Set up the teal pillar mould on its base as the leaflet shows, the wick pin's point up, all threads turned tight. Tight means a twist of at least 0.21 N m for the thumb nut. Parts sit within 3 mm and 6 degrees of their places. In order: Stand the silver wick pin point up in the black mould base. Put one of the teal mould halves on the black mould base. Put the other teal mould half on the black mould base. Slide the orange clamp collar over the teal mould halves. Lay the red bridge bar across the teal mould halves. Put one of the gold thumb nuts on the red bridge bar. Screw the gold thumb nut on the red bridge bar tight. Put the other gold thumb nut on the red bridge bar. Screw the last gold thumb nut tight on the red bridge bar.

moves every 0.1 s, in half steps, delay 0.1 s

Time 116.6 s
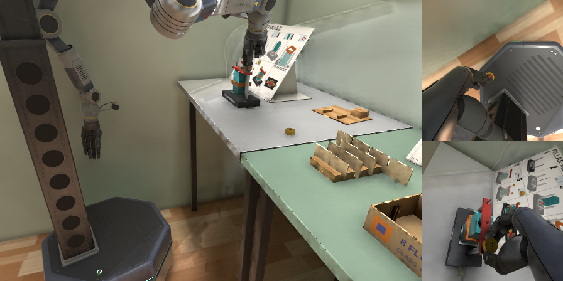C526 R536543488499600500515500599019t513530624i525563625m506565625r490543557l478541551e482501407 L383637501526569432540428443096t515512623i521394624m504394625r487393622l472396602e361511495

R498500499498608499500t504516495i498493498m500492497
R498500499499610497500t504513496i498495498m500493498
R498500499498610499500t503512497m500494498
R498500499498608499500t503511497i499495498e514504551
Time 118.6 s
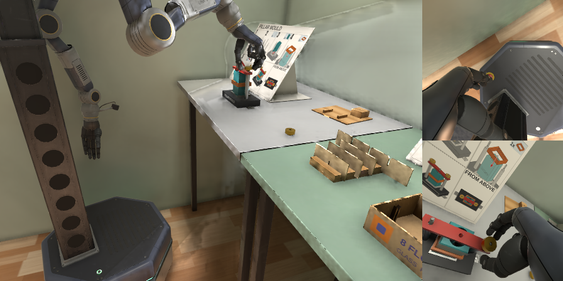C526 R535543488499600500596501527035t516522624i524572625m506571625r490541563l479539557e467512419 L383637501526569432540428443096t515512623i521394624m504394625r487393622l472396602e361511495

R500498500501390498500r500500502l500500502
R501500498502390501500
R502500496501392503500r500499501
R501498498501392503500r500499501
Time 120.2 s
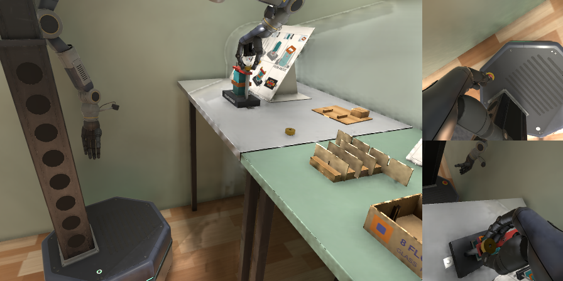C526 R536542488500600500416500554023t514527624i524565626m506565625r490540566l479540559e505482427 L383637501526569432540428443096t515512623i521394624m504394625r487393622l472396602e360511495

R496500498500602500500t504529488i498484494m499486494
R496500498500608500500t505530488i498484494m499486494r500500497l501501497
R496500498500610500500t506530488i498482494m499485494r500500497l501501498e420558445
R496500500500610500500t506528489i497483494r500500497l501501498
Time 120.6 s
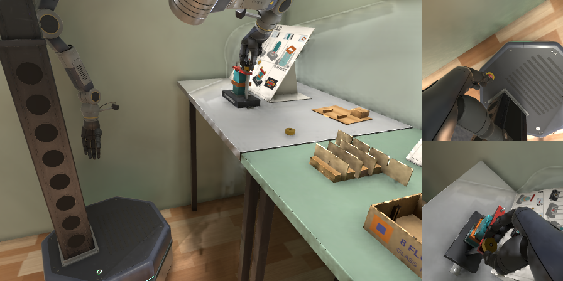C526 R536543488500600500474500596018t513531623i524564625m506564624r490540563l479540556e492494410 L383637501526569432540428443096t515512623i521394624m504394625r487393622l472396602e361511495

R496500500499608497500t506525491i497485495m500487495r500500497l500500498
R497498501499608497500t506521493i497487496m500490496r500500497l500500498
R497498501501608498500t505517495i498489497m500492497l500500498
R497498501500610500500t504514496i498491498m500494498r500501498l500501498
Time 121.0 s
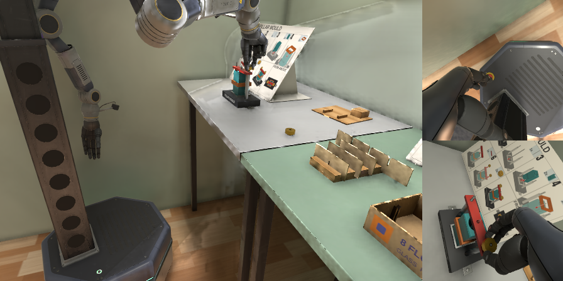C526 R536542488499600500553500585018t514530624i524564625m506564624r490540559l479541554e474506407 L383637501526569432540428443096t515512623i521394624m504394625r487393622l472396602e361511495

R497498501498610499500t503512497i498492498m500495499
R497500501498610499500t503510498i499493498m500496499l500501499e510508555
R497500501498610499500t503509498r499501499
R498500499498608499500t503508498i499493498l500500499
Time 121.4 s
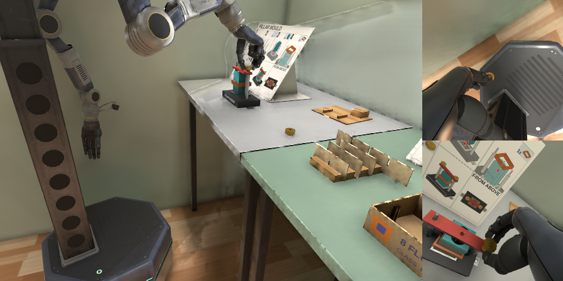C526 R536542488499600501598501517020t515530624i524565626m506564625r491541557l478542552e468512419 L383637501526569432540428443096t515512623i521394624m504394625r487393622l472396602e361511495

R498498499498606499500i499494498m501497499r499501499e560474574
R497498501496594498500t502507498m501498499r500502499
R497498501498576499500t502508498
R497498501500544500500t502511497i499494498m500497498
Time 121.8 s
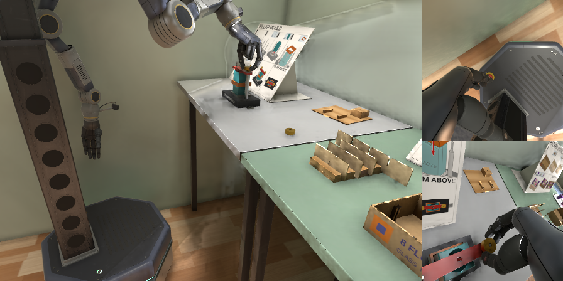C526 R536543488500600501582500443020t515528624i524564625m506564625r490542556l478542551e479507434 L383637501526569432540428443096t515512623i521394624m504394625r487393622l472396602e361511495

Rt503515496i498492498m499494498
Rt503511497i498493498m499495498
Rt503512496i498491497
hold
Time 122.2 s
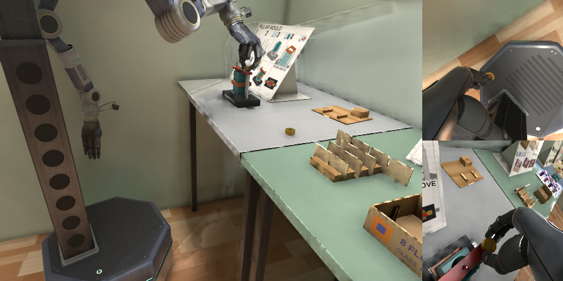C526 R536543488500600501570500428020t515529624i524565626m506564625r490543556l478542551e481506439 L383637501526569432540428443096t515512623i521394624m504394625r487393622l472396602e360511495

Rt502512497i499491498
R498496499t502515496i499490497m500494498
Rt503517495i499489497m500493498
Rt503516495
Rt502515496i498490497m500494498
Rt502513496i498491497m500495498
Rt502512497i498492497m500496498
R498498499500506500500t501506499i499496499m500498499
R498496499500512500500t500501500i501500500m500499500
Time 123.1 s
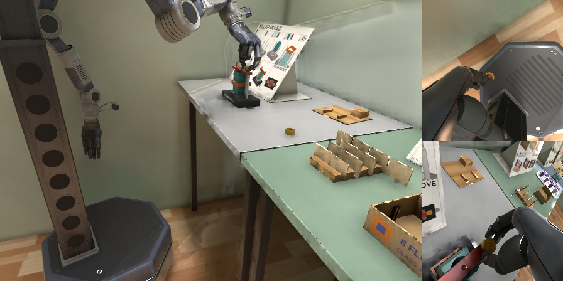C526 R536543488500600500570500428020t515529624i524564625m506563625r490543556l478542551e481506439 L383637501526569432540428443096t515512623i521394624m504394625r487393622l472396602e360511495

R498496499500502500500t500499500i501502500m500501500
R498498499500478500500t500498500i500503500m500503500
R498498499500446500500t501497500i500504500m500504500
R496498498500414500500t501494500i500506500m500507500r500499502l500499501e467524429
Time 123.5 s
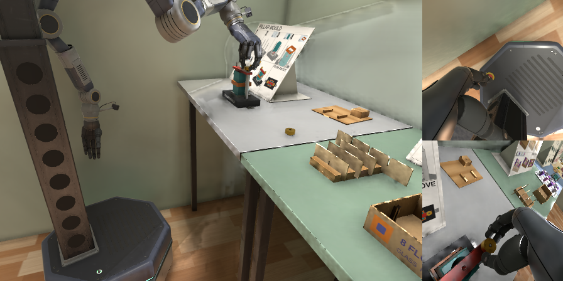C526 R536542488500600500572500430024t514527624i524566625m506565625r490543556l478542551e481506438 L383637501526569432540428443096t515512623i521394624m504394625r487393622l472396602e360511495

R496500498500398500500t500496500r500497503l501497503
R496500498500392500500t500497500i499503500r500498506l501498505
R498500499500392500500r500499504e448514436
R498498499501392498500m501500500l500500502
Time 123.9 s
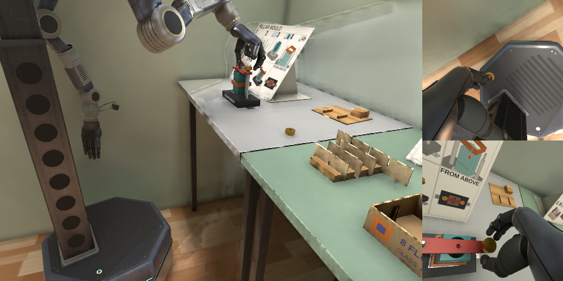C526 R536542488499600500600501496035t515522624i524572625m506572625r490540559l479539554e471511423 L383637501526569432540428443096t515512623i521394624m504394625r487393622l472396602e360511495

R498498499503392499500r500500502l500501503e496490443
R498500499502390501500
R500500496500390500500r500500502l500500503
R500500496502392501500r500500502
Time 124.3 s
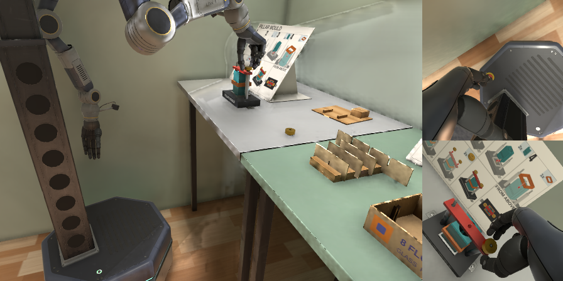C526 R535542488500600499570501571035t515522624i523572625m507572625r490541563l478540557e471509410 L383637501526569432540428443096t515512623i521394624m504394625r487393622l472396602e360511495

R501500498501392503500r500500502
R500498500501392503500r500500502
R500496500501392503500
R500496500502392501500
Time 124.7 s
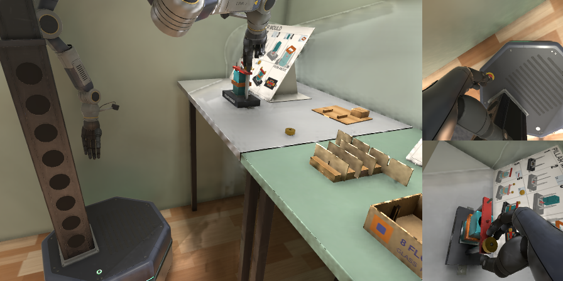C526 R536543488500600499495501600035t515522624i523572625m507572625r490540565l478539559e488497407 L383637501526569432540428443096t515512623i521394624m504394625r487393622l472396602e360511495

R501494503502394501500
R499494502502398501500
R499496502500418500500t500505500i500495500m500495500e547446579
R497496501500446500500
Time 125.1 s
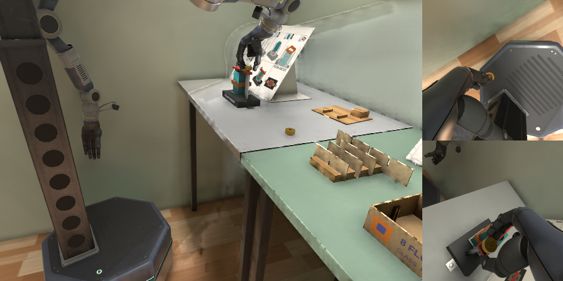C526 R536542488500600500425500566035t515522624i523572625m507572625r490540566l478539559e503484422 L383637501526569432540428443096t515512623i521394624m504394625r487393622l472396602e360511495

R498496499500472500500i500495500m500495500
R496498498500494500500t500504500i500495500m500495500
R496500498498520499500t500499500i500499500m499500500
R498500499498550499500t501508498i500496499m499496498r500500499
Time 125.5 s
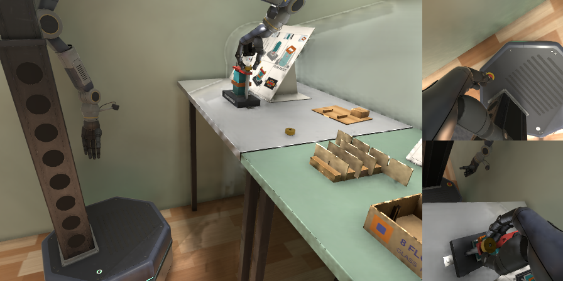C526 R536542488500600501410500545025t515527624i523566626m507567625r490540566l478539559e507479430 L383637501526569432540428443096t515512623i521394624m504394625r487393622l472396602e360511495

R499500497500576500500t502522492i499490496m499490495r500500497l501500498
R499500497500596500500t503531488i498485495m500485494e447552416
R496500498501606498500t504530487i497484494m500486494r500500497l501501497
R496500500501608498500t505531486i497482493m500484493r500500497
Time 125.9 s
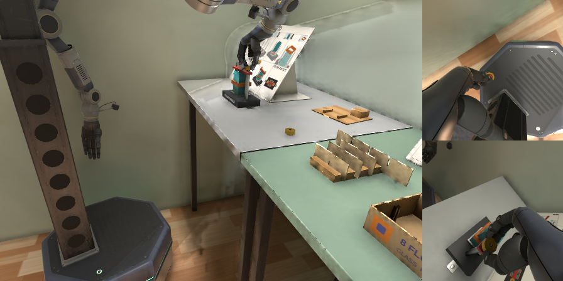C526 R536542488500600499446500584019t515531623i524565625m506565624r490540564l479539558e499488415 L383637501526569432540428443096t515512623i521394624m504394625r487393622l472396602e360511495

R496500500500606500500l501500498e423554453
R497498501500604500500t505529488i497483494m499485494r500500497l500500498
R496498503500604500500t504525490i497485495m499487495l500500498
R496498503501604498500t504523491i497486496m499488496r500501497l500500498
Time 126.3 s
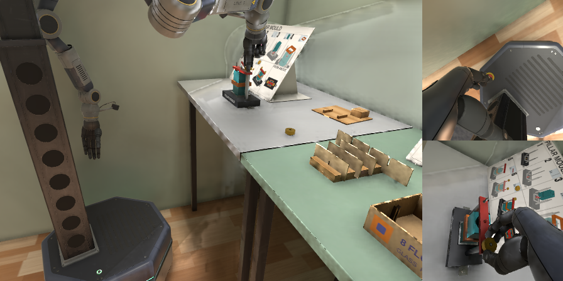C526 R536542488500600500524501597018t515532623i524565625m506565624r490540561l479540555e482500405 L383637501526569432540428443096t515512623i521394624m504394625r487393622l472396602e360511495

R496498503501604498500t503519493i498488497m500491497r500501497l500501498
R499498502500606500500t503517494i498489497m501492497l500501498
R499498502498608499500t502514495i498490497m501493497r499501498
R499498502498610499500t501513496i499492497m501495498l500501499e520502560
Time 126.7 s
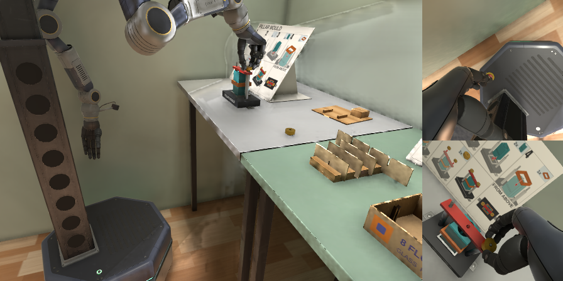C526 R536542488499600501586500551019t515531623i524565625m505564625r490541557l479541552e469511413 L383637501526569432540428443096t515512623i521394624m504394625r487393622l472396602e360511495

R499500502498610499500m500495498r499501499l500501499
R499498502498610499500t502515495m500494497r500502499
R499498502498604499500t503519494i498491497m500493497e560472579
R500498500497590501500t504524491i498488496m500490496r500501500
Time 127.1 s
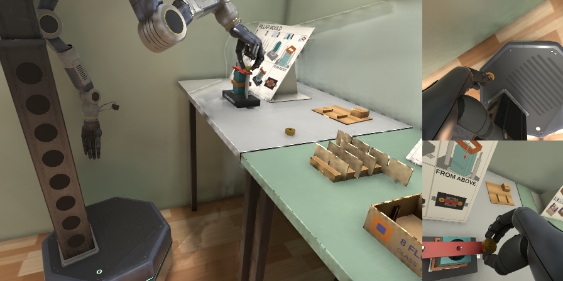C526 R536543488500600501595500470020t514530623i524564625m506564624r490542556l478542551e475510427 L383637501526569432540428443096t515512623i521394624m504394625r487393622l472396602e361511495

R500496500499570502500t503515496i499493498m500494498
R500496500499544502500t501502500i500499500m500499500r500499500
R498496499499514502500t500499500i500502500m500501500
R498496499499484502500t501498500i500503500m500503500
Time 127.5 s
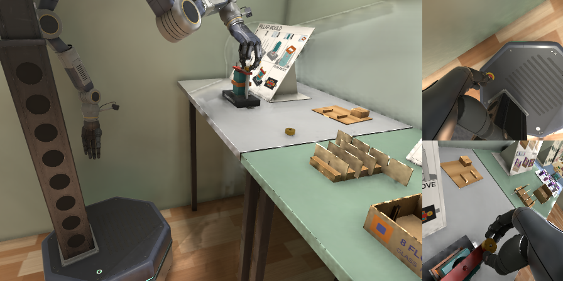C526 R536543488500600501567500426020t514529624i524564625m506565625r490543556l478542551e482505440 L383637501526569432540428443096t515512623i521394624m504394625r487393622l472396602e360511495

R498498499498452499500t501497500i500504500m500504500
R496500498498420499500t501495500i500504500m500505500r500500501l500499501e470522433
R495502497499400502500t501495500i500504500r500499502
R495500497499392502500r500498506l501498505
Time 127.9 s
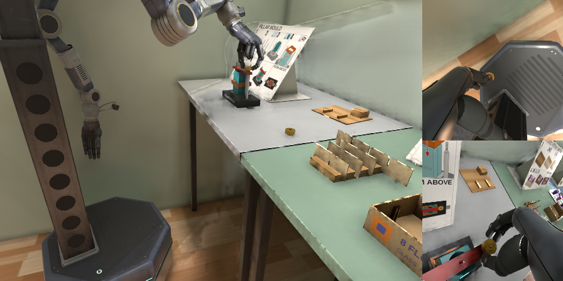C526 R536542489500600500588500453028t514526624i524569625m506569625r490542556l478542551e479508432 L383637501526569432540428443096t515512623i521394624m504394625r487393622l472396602e360511495

R496500498500392500500r500499504l501499503e448516432
R498500499500392500500m500501501l501499506
R498500499502390501500t500500501i499501501r500501504e493490439
R498500499502390501500l500499504
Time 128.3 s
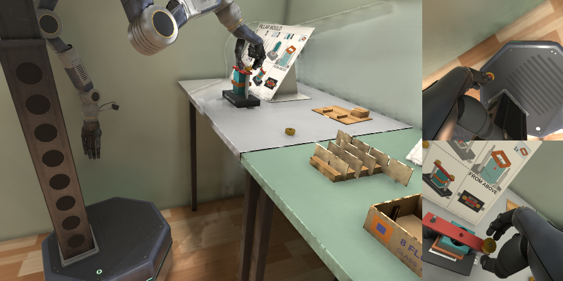C526 R536542488500600499595501532034t515522624i524571625m506571625r490541561l479540555e469511417 L383637501526569432540428443096t515512623i521394624m504394625r487393622l472396602e361511495

R500500496502392501500
R500500496502394501500r500500502
R500500496501396503500r500499501
R499500497499394502500r500499501
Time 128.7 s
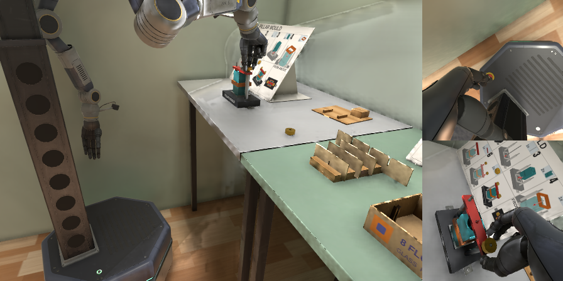C526 R536543488501600499540500592035t515522625i523572626m506572626r490541565l478539559e478503405 L383637501526569432540428443096t515512623i521394624m504394625r487393622l472396602e361511495

R500496500501392503500r500499501
R501494503501392503500
R501494503502394501500
R499496502502398501500e567438584
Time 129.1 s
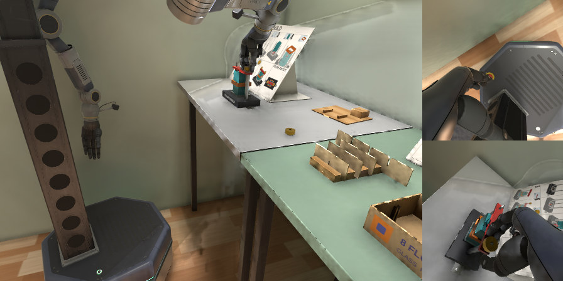C526 R536543487500600499461501592035t515522625i523572626m506572626r490540566l478539559e496490411 L383637501526569432540428443096t515512623i521394624m504394625r487393622l472396602e360511495

R496496503502410501500t500506500i500494500m500494500
R499494502500436500500
R497496501500464500500t500506500i500493500m500494500
R498498499500488500500t500506499i500496499m500497499
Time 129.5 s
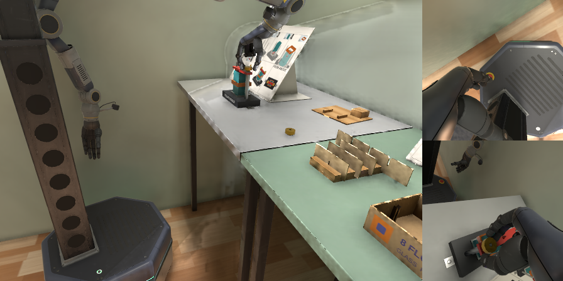C526 R536542488500600501413500549027t515526625i523568626m506568626r490540566l478539559e506480428 L383637501526569432540428443096t515512623i521394624m504394625r487393622l472396602e360511495

R499498497498502499500t501516495i499492497m500492496r500500498l501501498
Rt502521492i499490496m499490495r500500497
R498498499500502500500t502519493i499490497l501501497
Rt502520493i499489497m499488496r500500497
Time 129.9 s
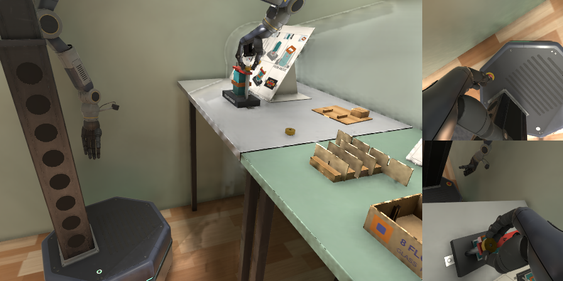C526 R536542488500600500411500545019t515531624i523565625m506566625r490540564l479540558e507479429 L383637501526569432540428443096t515512623i521394624m504394625r487393622l472396602e360511495

Rt503525490i498487495m500486494r500500497l500500498
Rr500500497l500500498
R498498499500502500500t503524491i498487496r500500497l500500498
R498498499500522500500m499486495r500500497l500501498
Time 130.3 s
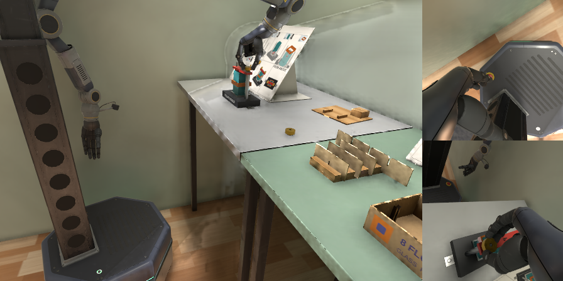C526 R536542488500600500411500546018t515531623i524564624m506566625r490540561l479540555e507479429 L383637501526569432540428443096t515512623i521394624m504394625r487393622l472396602e360511495

R496498498500552500500
R496498498501580498500t502522492i498488496m500487495r500501498l500501498e463542419
R496500498500598500500t502519493i498490497m500489496l500501498
R496500498500606500500t502517495i498491498m500491497r500501498
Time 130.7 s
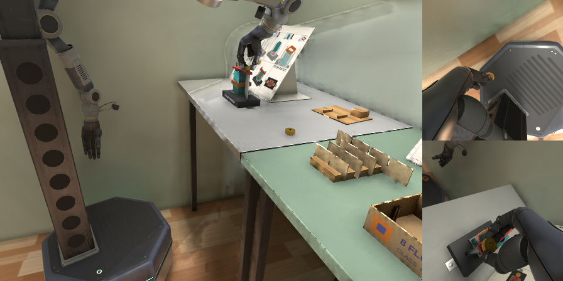C526 R536542488500600500433500574018t515531624i524564625m506565625r490540558l479541553e502485419 L383637501526569432540428443096t515512623i521394624m504394625r487393622l472396602e360511495

R496500498500608500500t502515496i498492498m500492497r499501499e423556433
R496500500500608500500t502513496i498493498l500500499
R496500500498606499500t502512497m500493498r499502499
R496500500498604499500t501509497i499495498m500494498
